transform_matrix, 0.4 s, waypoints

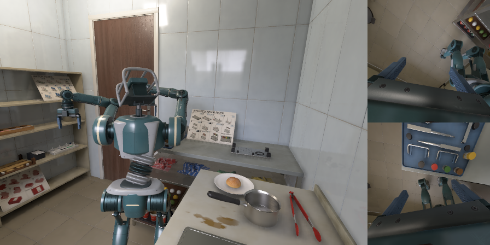R 417 4 259, 0 0 -100, 0 -100 0, 110. L 155 472 212, 0 0 -100, 0 -100 0, 110. Base. Camera -1030 -203 519, 97 -6 -22, -5 -100 3
right matrix: 1.000 0.000 0.000 0.417 0.000 -1.000 0.001 0.004 0.000 -0.001 -1.000 0.259; gripper: 0.110
left matrix: 1.000 0.000 0.000 0.155 0.000 -1.000 0.001 0.472 0.000 -0.001 -1.000 0.212; gripper: 0.110
base: 0.000 0.000 0.000

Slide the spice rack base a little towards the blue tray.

right matrix: 1.000 0.000 0.000 0.416 0.000 -1.000 0.001 0.004 0.000 -0.001 -1.000 0.259
left matrix: 1.000 0.000 0.001 0.154 0.000 -1.000 0.000 0.472 0.001 0.000 -1.000 0.211
base: 0.004 -0.012 0.021
